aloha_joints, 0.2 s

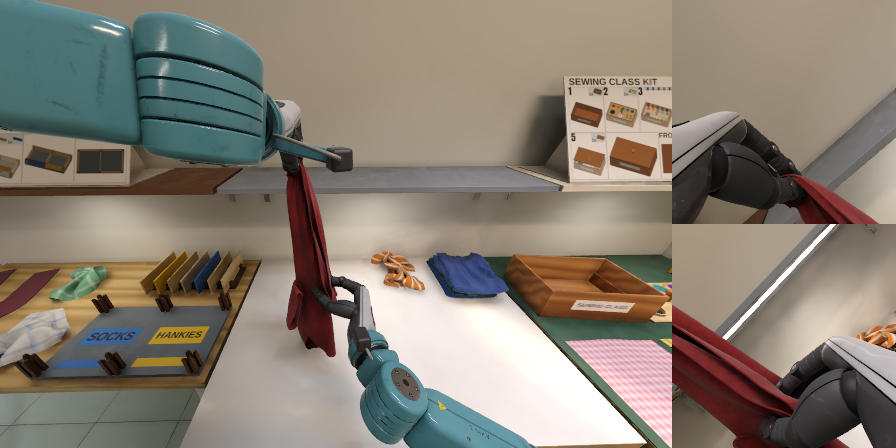R joints 39 21 -61 120 -35 -58 153, 519 28 1040, 56 83 0, 83 -56 -1, 15, tips 15 30 124, 21 57 126, 4 64 125. L joints 148 27 -105 117 55 -79 97, 533 68 1286, 64 1 -77, -77 -1 -64, 0, tips 16 -42 125, 22 -53 126, 3 -46 125. Torso joints 284. Base. Head 0 28. Camera 169 0 1368, 89 0 -46, 0 -100 0
[2.585, 0.465, -1.831, 2.033, 0.968, -1.381, 1.692, 0.00, 0.016, -0.042, 0.125, 0.022, -0.053, 0.126, 0.003, -0.046, 0.125, 0.677, 0.362, -1.065, 2.100, -0.604, -1.016, 2.670, 0.16, 0.015, 0.030, 0.124, 0.021, 0.057, 0.126, 0.004, 0.064, 0.125, 0.284, 0.000, 0.000, 0.000, -0.001, 0.480]

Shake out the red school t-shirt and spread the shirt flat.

[2.585, 0.465, -1.831, 2.033, 0.969, -1.381, 1.691, 0.00, 0.019, -0.074, 0.109, 0.019, -0.030, 0.115, 0.005, -0.036, 0.119, 0.677, 0.362, -1.065, 2.100, -0.604, -1.016, 2.670, 0.15, 0.016, 0.030, 0.124, 0.021, 0.057, 0.126, 0.004, 0.063, 0.125, 0.284, 0.000, 0.000, 0.000, -0.001, 0.481]
